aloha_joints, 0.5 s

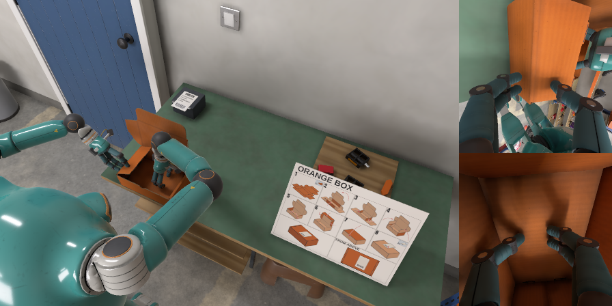R joints 84 28 -80 78 -98 73 69, 471 -1 21, -5 8 -100, -100 3 5, 35, tips 0 -26 145, 12 26 146, -12 27 146. L joints 36 59 -31 108 -86 65 -53, 418 152 86, 4 -67 -74, 1 -74 67, 46, tips 0 33 146, 12 -30 147, -12 -31 147. Torso joints 468. Base. Camera -98 -562 1161, 56 27 -79, 44 -90 1
[0.634, 1.021, -0.538, 1.889, -1.508, 1.135, -0.917, 0.37, 0.000, 0.033, 0.146, 0.012, -0.030, 0.147, -0.012, -0.031, 0.147, 1.462, 0.489, -1.405, 1.366, -1.706, 1.278, 1.205, 0.28, 0.000, -0.026, 0.145, 0.012, 0.026, 0.146, -0.012, 0.027, 0.146, 0.468, 0.000, 0.000, 0.000]

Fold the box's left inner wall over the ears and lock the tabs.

[0.686, 0.991, -0.613, 1.863, -1.593, 1.167, -0.890, 0.33, 0.000, 0.028, 0.145, 0.012, -0.030, 0.147, -0.012, -0.030, 0.147, 1.454, 0.480, -1.405, 1.341, -1.694, 1.277, 1.182, 0.35, 0.000, -0.036, 0.147, 0.012, 0.026, 0.146, -0.012, 0.026, 0.146, 0.467, 0.000, 0.000, 0.000]
